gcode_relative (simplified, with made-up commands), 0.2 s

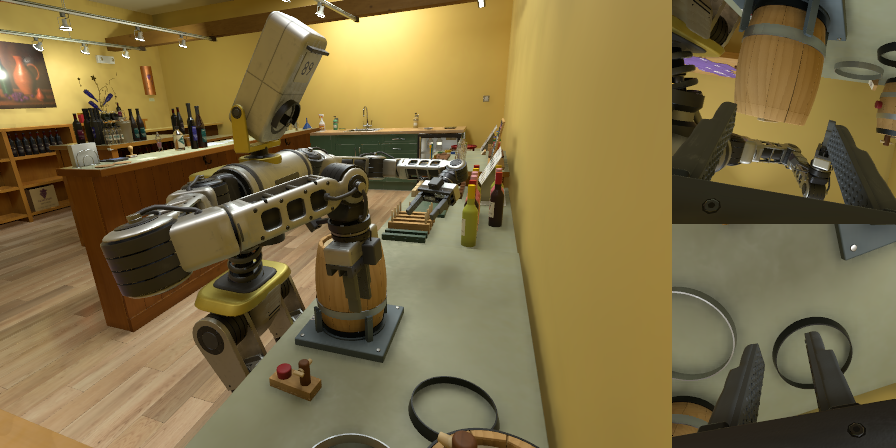R 367 -237 226, 7 8 -99, 11 99 9, 32. L 392 258 240, -39 -81 -44, 90 -43 0, 70. Base. Camera 557 -791 554, -36 88 -31, 93 37 -5

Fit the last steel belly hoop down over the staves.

T1 G91 G1 X21.6 Y-45.6 Z-36.7 A0.8 B1.5 C-1.2 S32.5
